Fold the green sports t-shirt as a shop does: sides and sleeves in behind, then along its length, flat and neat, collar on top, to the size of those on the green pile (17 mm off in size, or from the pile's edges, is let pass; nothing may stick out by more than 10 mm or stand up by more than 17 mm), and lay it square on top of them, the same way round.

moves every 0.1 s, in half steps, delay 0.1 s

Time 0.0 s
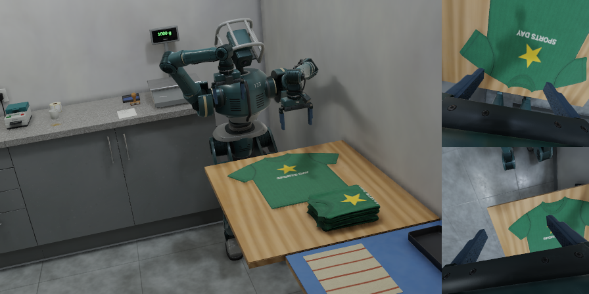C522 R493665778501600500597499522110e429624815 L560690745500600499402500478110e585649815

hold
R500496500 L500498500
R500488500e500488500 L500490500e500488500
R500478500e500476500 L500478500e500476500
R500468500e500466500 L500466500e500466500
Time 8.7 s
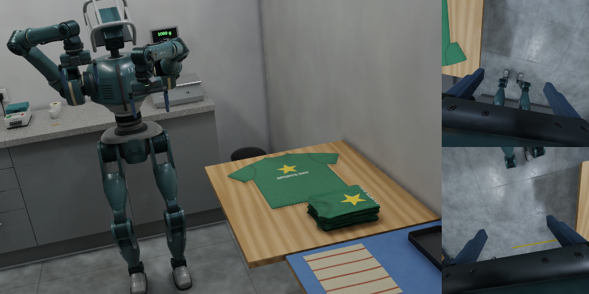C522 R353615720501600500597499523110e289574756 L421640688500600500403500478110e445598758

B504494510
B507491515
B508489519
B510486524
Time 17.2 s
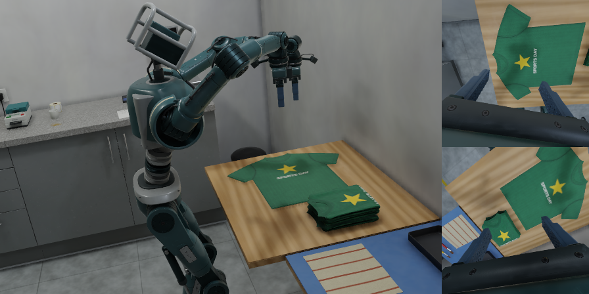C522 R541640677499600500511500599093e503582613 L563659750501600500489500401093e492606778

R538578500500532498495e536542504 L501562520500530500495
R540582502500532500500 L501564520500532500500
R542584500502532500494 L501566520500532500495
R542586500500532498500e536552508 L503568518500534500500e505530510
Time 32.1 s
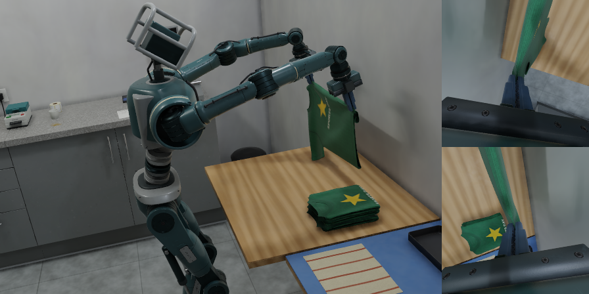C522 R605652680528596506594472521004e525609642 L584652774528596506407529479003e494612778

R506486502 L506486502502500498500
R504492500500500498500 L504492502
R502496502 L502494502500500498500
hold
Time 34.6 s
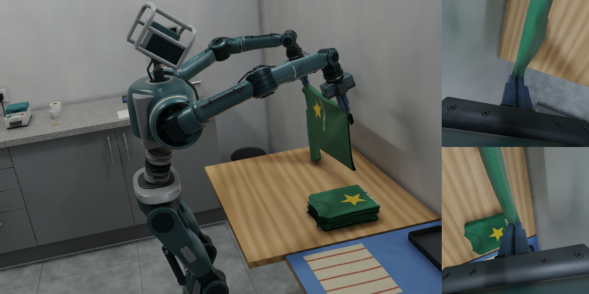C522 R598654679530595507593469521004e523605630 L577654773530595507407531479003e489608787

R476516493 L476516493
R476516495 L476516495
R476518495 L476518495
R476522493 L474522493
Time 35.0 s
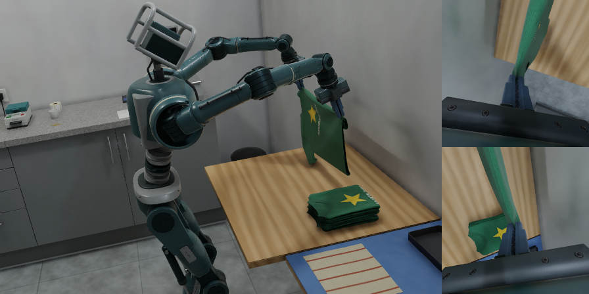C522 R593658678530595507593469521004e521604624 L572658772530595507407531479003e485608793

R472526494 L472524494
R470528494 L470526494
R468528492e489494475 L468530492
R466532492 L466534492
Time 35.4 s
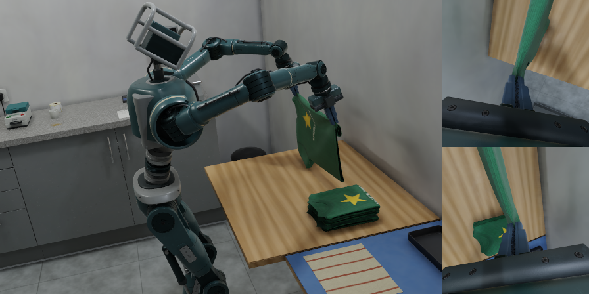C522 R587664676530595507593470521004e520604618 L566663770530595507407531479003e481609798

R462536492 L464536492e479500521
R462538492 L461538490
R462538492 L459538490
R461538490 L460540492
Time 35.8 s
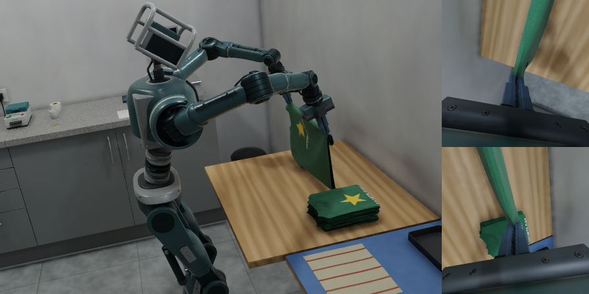C522 R579672674530595507593470521004e518603613 L558671768530595507407531479003e477610802

R459540490e496520470 L460540492
R460540492e499524472 L461540490
R462540492 L461540490
R462540492 L462540492
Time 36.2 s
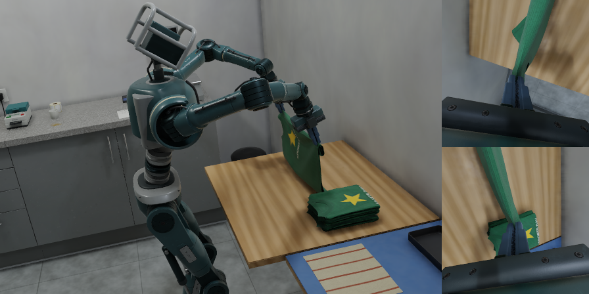C522 R570680672530595507593470521004e517606607 L549680766530595507407531479003e473612807

R462540492e497520478 L462540492
R463538490e499530476 L462540492
R464538492 L463538490
R464538492500500498500 L463536490e492506508
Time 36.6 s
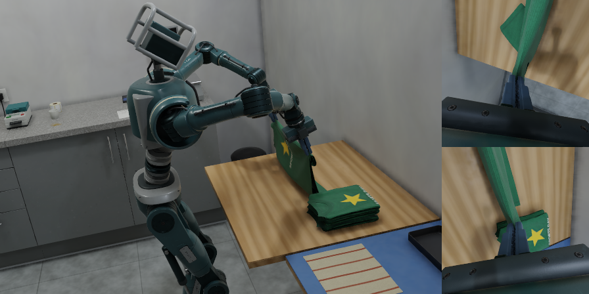C522 R562689670530595507593470521004e517611603 L540689764530595507407531479003e471615810

R462540492 L462538492500500498500e490504509
R462540492e499528482 L462540492e492512508
R461542490e499540478 L462542492
R461542490502500498500 L461542490
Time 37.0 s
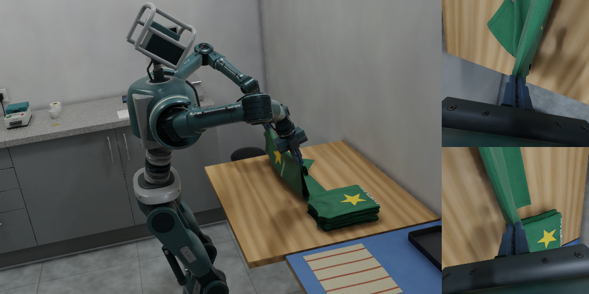C522 R552699668530595507593469521004e516618598 L531699762531595507407531479003e469618812

R462542492 L461542490502500498500
R462542492 L462542492
R462542492e499532488 L462540492
R464540492500500498500e497540486 L464540492500500498500e495530510
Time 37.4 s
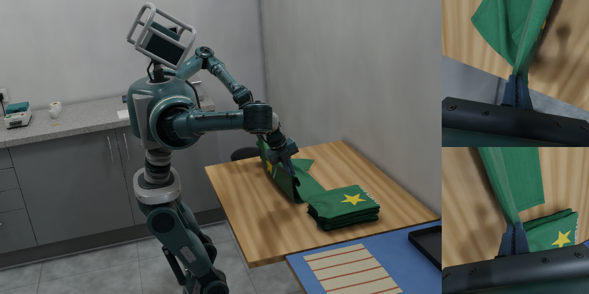C522 R545707667531595507592468521004e516622597 L524707761531595508408532479003e468622813

R466538492e497536488 L466538492e493540510
R466536494500500498500e498528494 L466536494e494540508
R470534494e500524496 L470534494500500498500e496530504
R472532494e500522496 L472532494e500524500
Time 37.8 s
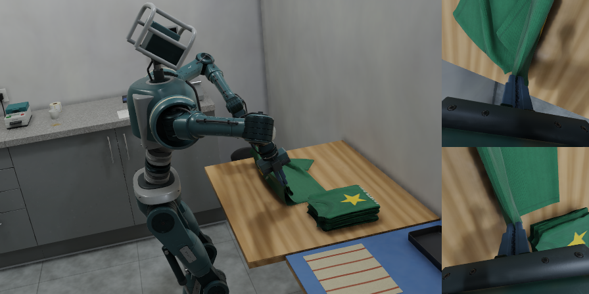C522 R537716665532594507592467521004e516629594 L516716759532594507408533479003e467629815

R474528493502500498500e496528492 L472528494
R476526493e498518492 L476526495502502498500e494528504
R476524495e493530490 L478524495e490536505
R478522497 L480522495e490530507
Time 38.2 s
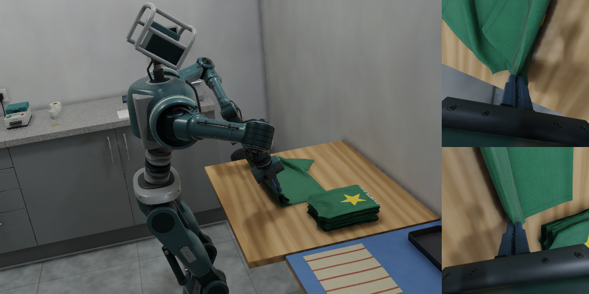C522 R531722664533594508592466520004e515634593 L510722757534594508408534480003e467635815

R480520495500500498500 L480520495e496518502
R480520495 L480520495
R480520495 L480520495500500498500
R482520495 L480518497
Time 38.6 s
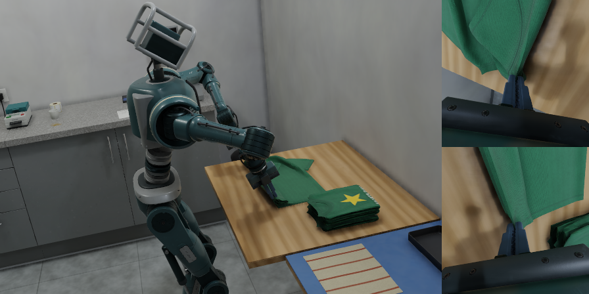C522 R526727663534594508592465520004e514640592 L505727756534594508409535480003e465641816

R482518495 L482518497
R484516497500500498500 L484518497
R484516497 L484516497
R486514497e494520494 L486512497
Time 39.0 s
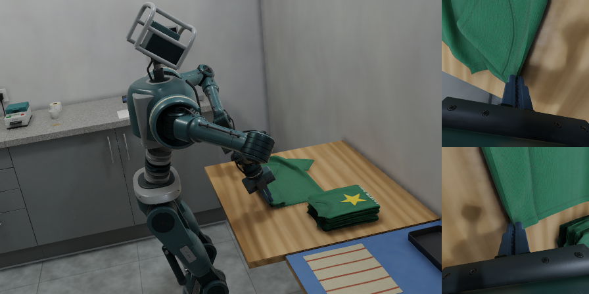C522 R523731662535593508591465520004e514644592 L501731756535594508409535480003e465644816

R488510497e489522491 L488510497500500498500
R492508498e492518492 L492508498e494516498
R494506498 L494506498e490516503
R496504498 L496506500e490514503
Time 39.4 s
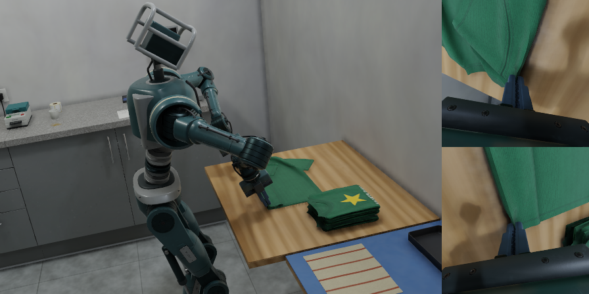C522 R521733661535594508591465520004e513647591 L499733755535593508409536480003e464646816

R498502500 L498502500e492510502
hold
hold
hold
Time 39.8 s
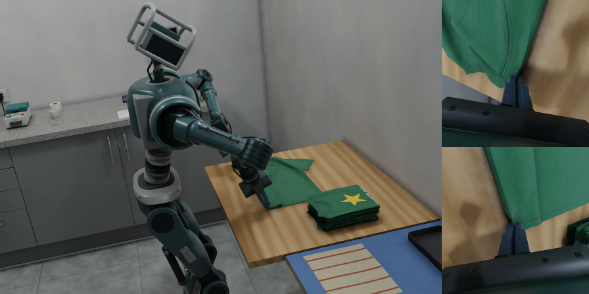C522 R520733661535594508591465520004e512648591 L499733755535593508409536480003e463648816

R498500500 L498500500
R496500500 L496500498500500502500
R492500498500500502500 L492500498500500504500
R490500497498500504500 L492500498500500504500
R488500497498500506500 L488502499498500506500
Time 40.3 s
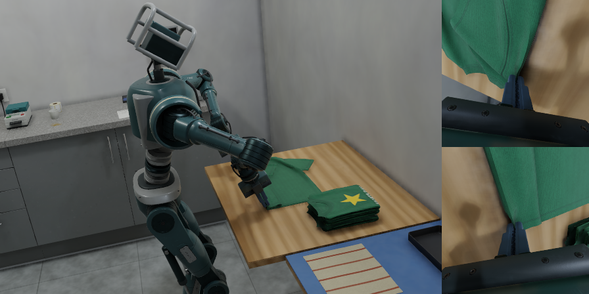C522 R519733661534594508591465521004e512648591 L498733755534594508408535480003e463648816

R486502499498500508500 L486502497498500506500
R486502497498500508500 L484500497498498506500
R486500497498500506500 L484500497498500508500
R484500497498500506500 L484500497498500508500
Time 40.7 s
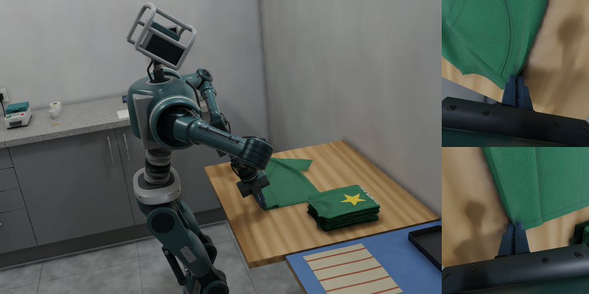C522 R516733660529596506593470521004e512647591 L495733754529595507407530479003e462648816

R484500497498500506500 L486500497498500508500
R486500497498500506500 L488500497498500506500
R490502499500500506500 L490500497498500504500
R494502498500500504500 L490502499500500504500
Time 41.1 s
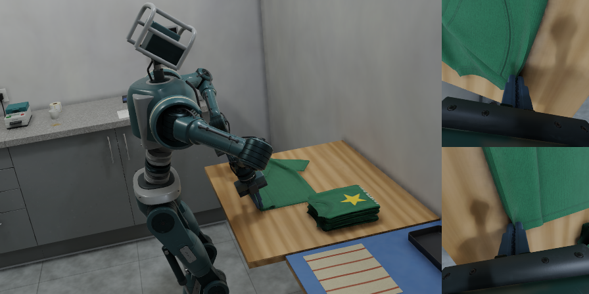C522 R513733660524597505595476521004e512647590 L492733753524597505405524479003e462647817

R496500498
R496500498 L498500500500500502500
hold
hold
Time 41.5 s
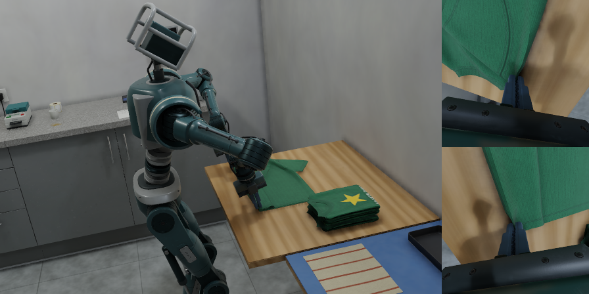C522 R512733659523597505595477521004e512647590 L491733753522597506405522479003e462647817

hold
R500500500500500502510 L498500500500500500510
R498500500500500502508 L496500498500500500508
R496498498 L494500498
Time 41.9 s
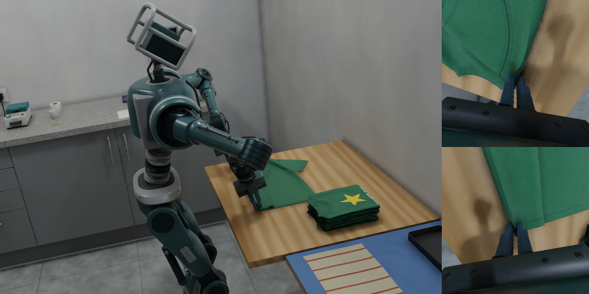C522 R512733659522597505595477521013e512647590 L490733753522597505405522479011e462647817

R492498498498500500508 L492500498500500500508
R492500498 L492498498
R492498498500500500508 L492498498500500498511
R494498498 L494498498
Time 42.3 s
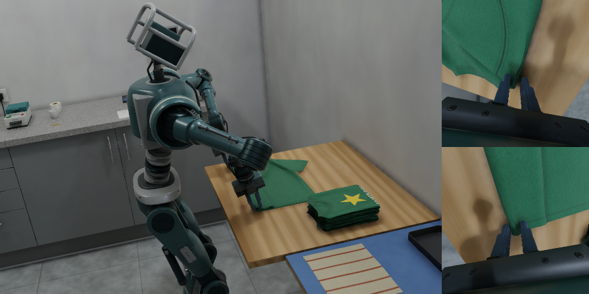C522 R510733659522597505595478521023e512647590 L489733753522597505405523479023e462648817

R494498498 L494498498
R496494500498498502500 L498496498498500502500
R500490500498500504503 L500492500498500502503
R500486500500500504500 L500484500500500504500
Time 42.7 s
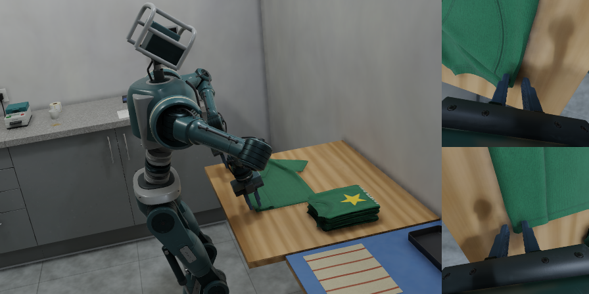C522 R509732659521598504595479522027e512647590 L488732753522598505405522478027e461648817

R500482500500500504500 L500480500500500504500
R500476500498500506500e504476498 L500476500498500506500
R500472500498500506500 L500474500498500506500
R500472500498500506500 L500472500498500506500
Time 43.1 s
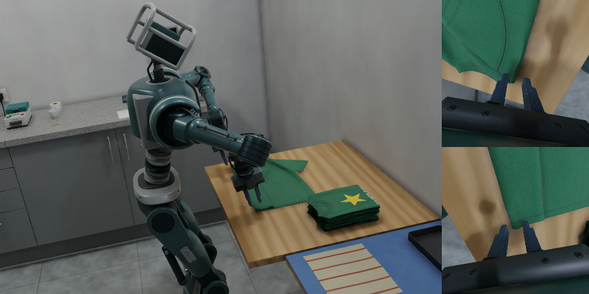C522 R509727659517599504596483522027e512643589 L488727753518598504404518478027e461644818

R500472500498500506503 L500472500498500508503
R500472500498500506500 L500472500498500508500
R502474500498500506503 L502474500498500506503e502478500
R506474500498500506500 L506474500498500504500
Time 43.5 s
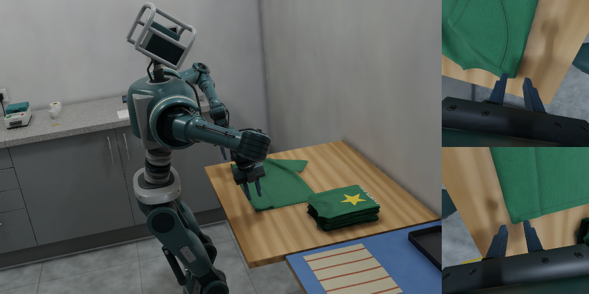C522 R509721659512599503597488522031e511639588 L488721753512599503403513478031e460640819

R510474501498500506500 L510474497498500506500
R516474503498500506500 L518474499498500506500
R522472505498500506500 L528472499498500506504
R528470506498500506500 L536472498500500506500
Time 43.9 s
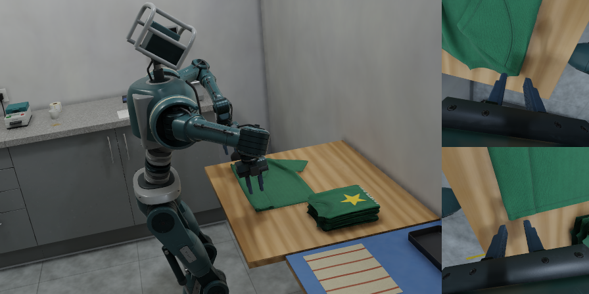C522 R512716659508600502597492522031e511636588 L491716752509600502403509478035e461637818

R532470508498500506503 L542472498500500506500
R536472508498500504500 L548472497498500506500
R541474510498500504500 L552472497498500504503
R545474510500500504500e509480516 L554474497498500504500
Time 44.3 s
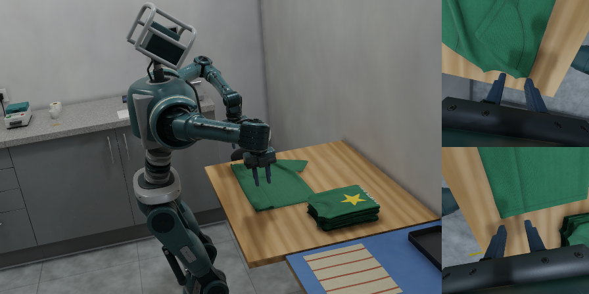C522 R519709661504600500597496522034e512632589 L501709752504600501403504478038e465633816

R545476510500500506500 L556476497498500504500
R545480510498500504500 L556480495500500504500
R543484510498500502500 L554484497e529488478
R540488508 L554488499500500502500e527490479
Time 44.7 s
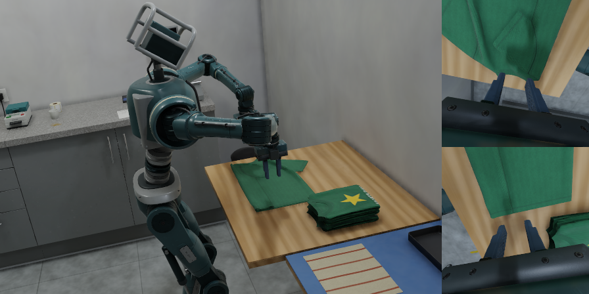C522 R529704663500600500597500522034e514629592 L513704751501600500402501478038e471630812

R538494508500500502500 L552494499e523496483
R541500510 L552500497e527500479
R541506510 L554506499
R543510510 L556512499
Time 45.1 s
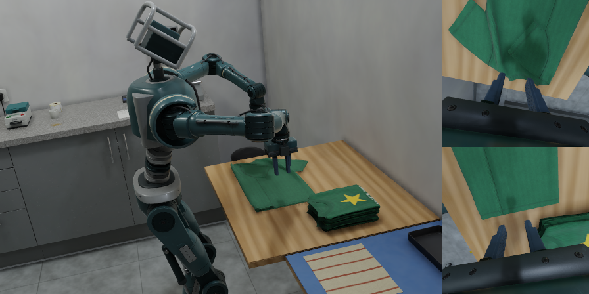C522 R538703665499600500597501522034e517628596 L524703750500600500402500478038e477629808

R547514510 L560514499
R547518510 L564516501
R547520510 L566518500
R547520510 L566520500
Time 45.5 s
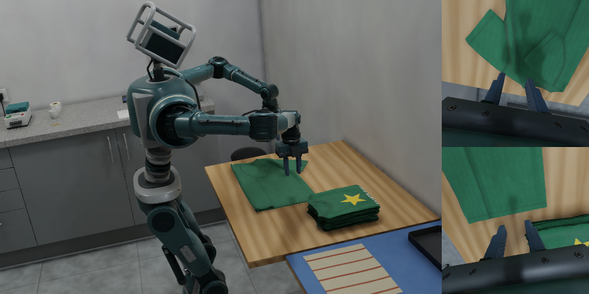C522 R548706668499600500597501522034e520630601 L538706750500600500402500478038e483632801

R545520510 L562522501
R543522510 L558522501
R539520510 L554520499e526512461
R532516508 L546516500
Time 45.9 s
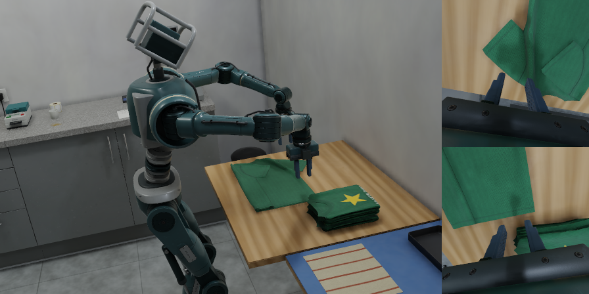C522 R559711670499600500597501522034e523634608 L553712750500600500402500478038e492637791

R526514505 L538514500
R518510505 L526512501
R512508503 L516508501
L508502502
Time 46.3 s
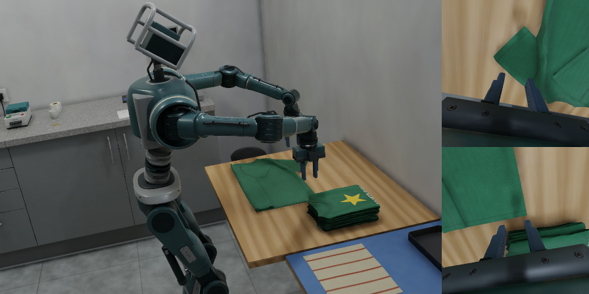C522 R563714671499600500597501522034e524635611 L559714750500600500402500478038e494639786

hold
hold
hold
R502504500 L502504500
R502510500 L504510498
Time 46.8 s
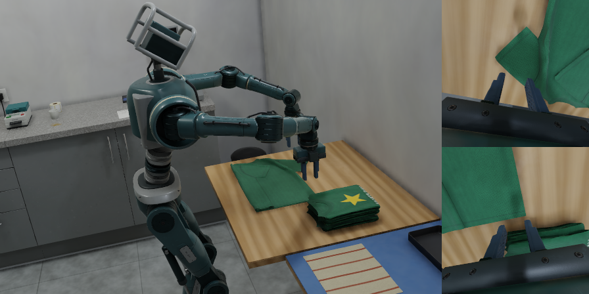C522 R563714671499600500597501522034e525636611 L559714750500600500402500478038e495640785

R500518500 L506518498
R500524500 L508524498
R502530500 L510528497
R502534500 L510532499
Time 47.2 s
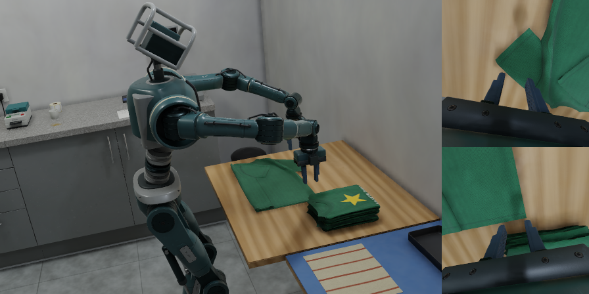C522 R563718671499600500597501522034e525638612 L561719750500600500402500478038e495642783

R500536500 L510536497
R502536500500500498500e503512510 L512538497
R500538500 L512538495
R502534502 L510536497
